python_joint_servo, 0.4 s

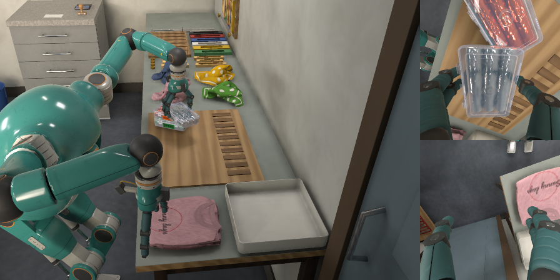R joints 152 98 -103 101 -69 99 122, 475 -380 221, 0 0 -100, 0 100 0, 126, tips 0 -75 146, 12 74 147, -12 74 147. L joints 111 115 -70 127 -70 88 83, 383 369 137, 1 -2 -100, 73 68 -1, 90, tips 0 52 146, 12 -57 147, -12 -54 147. Torso joints 326. Base. Camera 695 -1035 933, -10 83 -55, 99 14 2
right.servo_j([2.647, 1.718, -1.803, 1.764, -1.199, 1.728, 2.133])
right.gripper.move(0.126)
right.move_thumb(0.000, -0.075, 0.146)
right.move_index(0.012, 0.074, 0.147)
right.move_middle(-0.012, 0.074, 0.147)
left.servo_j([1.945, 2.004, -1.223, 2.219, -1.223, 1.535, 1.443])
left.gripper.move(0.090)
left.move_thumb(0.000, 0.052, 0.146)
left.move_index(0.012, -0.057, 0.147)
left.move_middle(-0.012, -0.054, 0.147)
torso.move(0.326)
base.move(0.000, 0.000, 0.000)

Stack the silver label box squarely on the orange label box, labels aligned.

right.servo_j([2.647, 1.718, -1.803, 1.763, -1.200, 1.729, 2.132])
left.servo_j([1.901, 2.252, -1.311, 2.183, -1.216, 1.481, 1.708])
left.gripper.move(0.076)
left.move_thumb(0.000, 0.024, 0.143)
left.move_index(0.012, -0.037, 0.148)
left.move_middle(-0.012, -0.032, 0.146)
